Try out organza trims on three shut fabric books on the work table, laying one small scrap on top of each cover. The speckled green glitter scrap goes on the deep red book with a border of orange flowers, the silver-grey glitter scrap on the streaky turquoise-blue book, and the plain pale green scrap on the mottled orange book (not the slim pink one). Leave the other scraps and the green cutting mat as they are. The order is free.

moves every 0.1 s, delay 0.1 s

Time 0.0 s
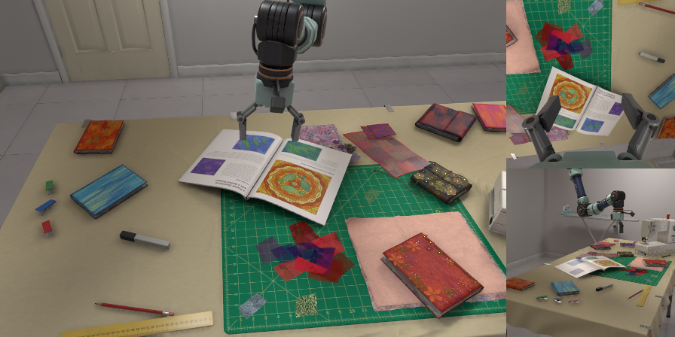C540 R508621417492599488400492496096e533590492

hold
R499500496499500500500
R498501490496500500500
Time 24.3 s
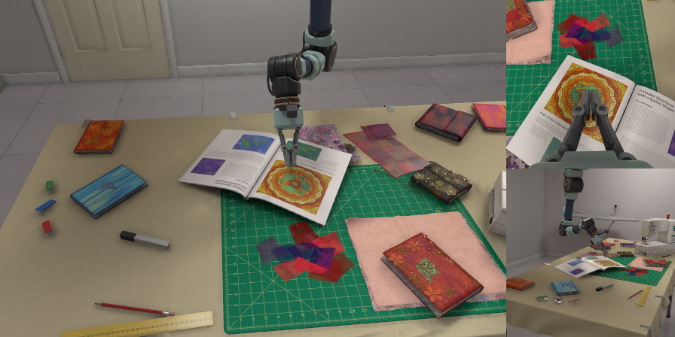C540 R521660446503580440400501496001e554634545

R446501519501518501500
R447501519500517501500
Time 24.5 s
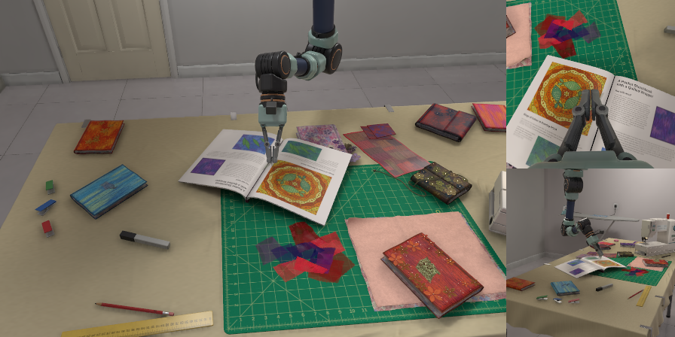C540 R509659450496580440400501508001e557634542

R446501520500516501500
R445500520500516501500
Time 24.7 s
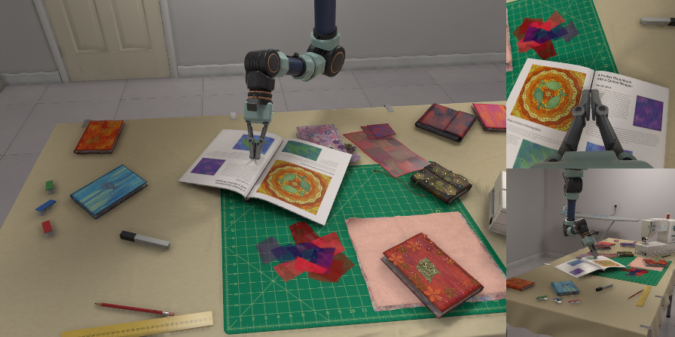C540 R499660454489580441402501520001e558635539

R446500520500516502500
R447500521500516502500
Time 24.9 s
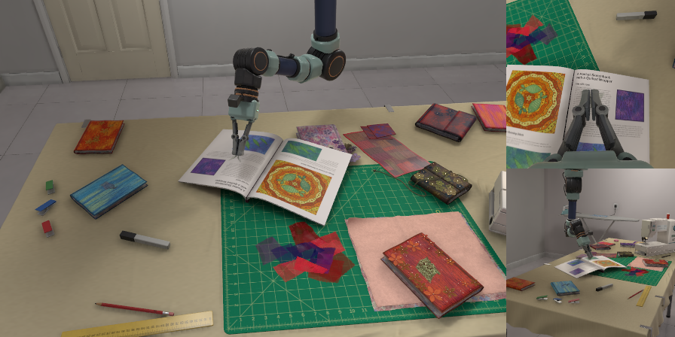C540 R487660458483580442405501530001e556636535

R447500521500516501500
R447500521500515501500
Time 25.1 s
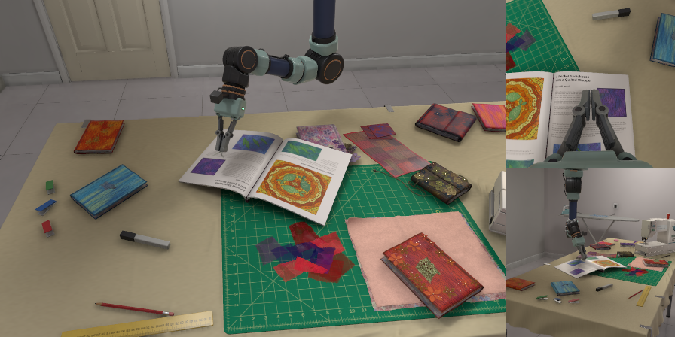C540 R476660463475579445409500541001e554636531

R447500522499514501500
R448500523499514502500
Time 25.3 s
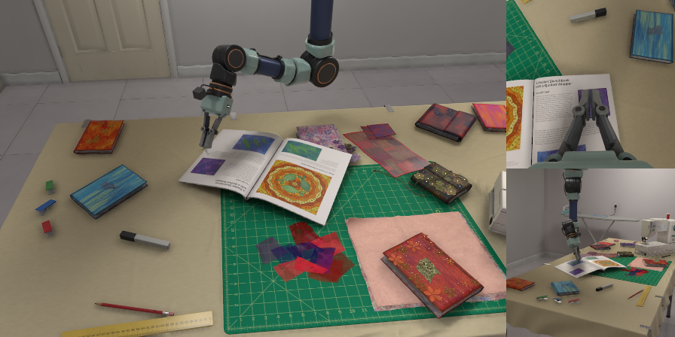C540 R465660467470579447414501550001e549637528

R447500523500514502500
R447500523500514501500
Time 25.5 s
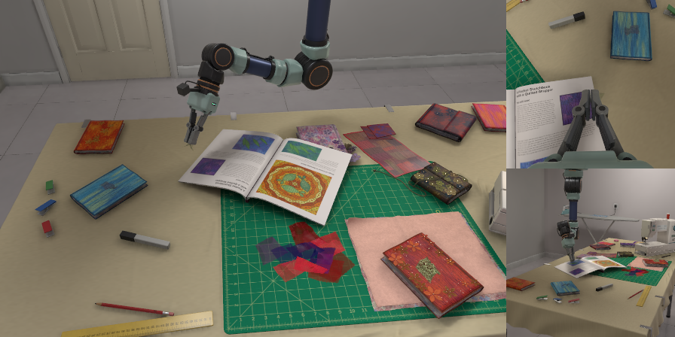C540 R455660472464578449419501558001e544637526

R447500524499513501500
R449500524499512502500
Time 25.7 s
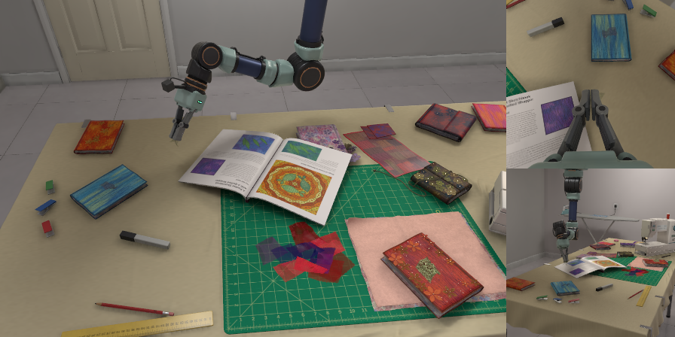C540 R444660477459578453425501566001e538637524

R450500524500512502500
R448499524500512502500
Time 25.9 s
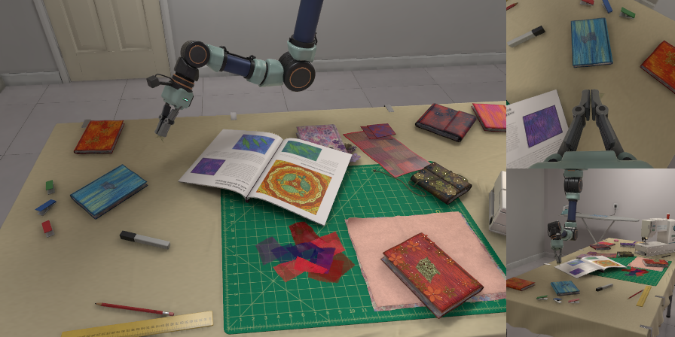C540 R433660482455577455430501572001e531636523

R449499524499512502500
R449500524499512502500
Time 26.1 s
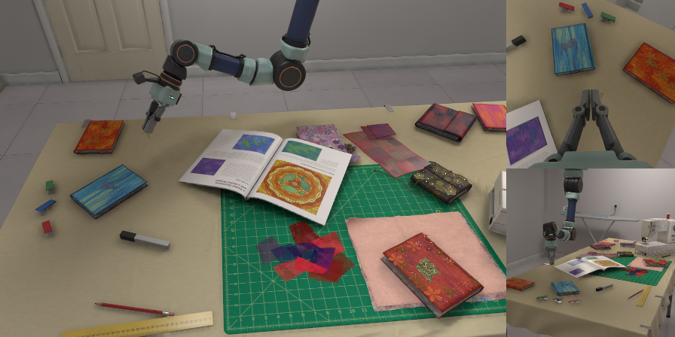C540 R422660487451577459437500577001e524635522

R449500525500511502500
R448500525500511502500
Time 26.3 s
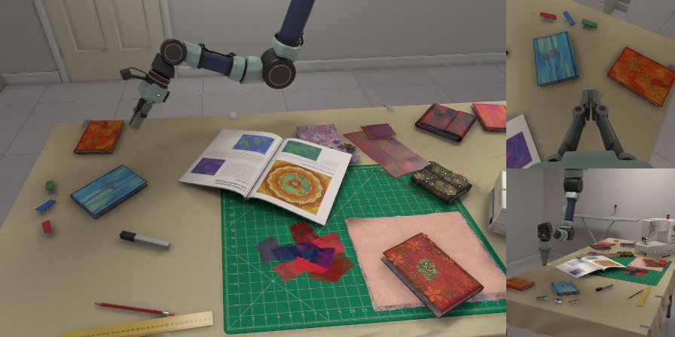C540 R415660491448576462442501581001e517633522

R449502525500511502500
R451505525499510502500
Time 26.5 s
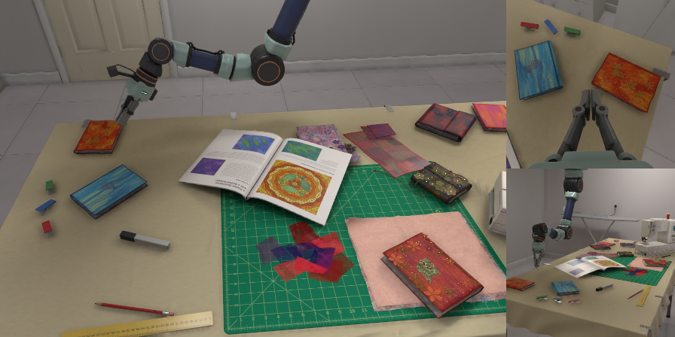C540 R401660498443575466449500586001e509630523

R453509524499510502500
R457512522500509502500
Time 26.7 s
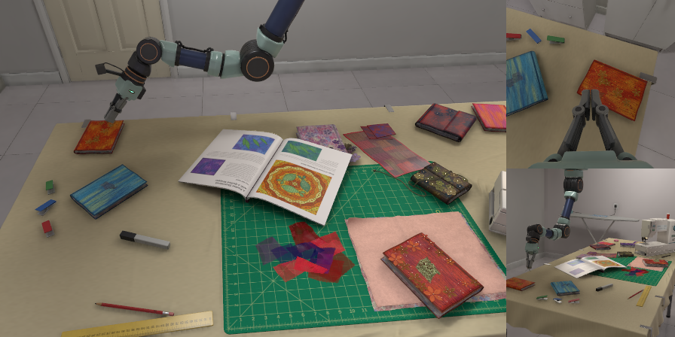C540 R391661503440574470455501590001e502627523

R470514515501507502500
R481514510501505501500
